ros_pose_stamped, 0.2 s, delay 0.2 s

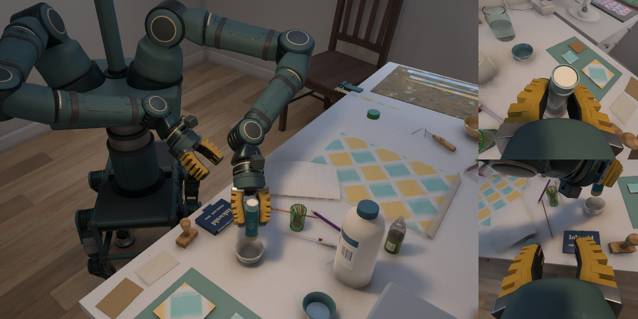R 422 273 111, 45 68 -57, 84 -55 0, 47. L 619 355 110, 84 -2 -54, -2 -100 1, 25. Camera 1222 278 731, -80 7 -60, 9 100 -1
right_pose: {position: {x: 0.4216, y: 0.2729, z: 0.1109}, orientation: {x: -0.781, y: -0.421, z: -0.407, w: 0.219}}
right_gripper: {position: 0.0472}
left_pose: {position: {x: 0.6194, y: 0.3554, z: 0.1105}, orientation: {x: 0.876, y: -0.007, z: 0.482, w: 0.008}}
left_gripper: {position: 0.0248}

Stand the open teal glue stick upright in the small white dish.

right_pose: {position: {x: 0.4613, y: 0.1886, z: 0.1318}, orientation: {x: -0.789, y: -0.405, z: -0.412, w: 0.211}}
right_gripper: {position: 0.0458}
left_pose: {position: {x: 0.6247, y: 0.3500, z: 0.0729}, orientation: {x: 0.874, y: 0.030, z: 0.484, w: -0.018}}
left_gripper: {position: 0.0060}
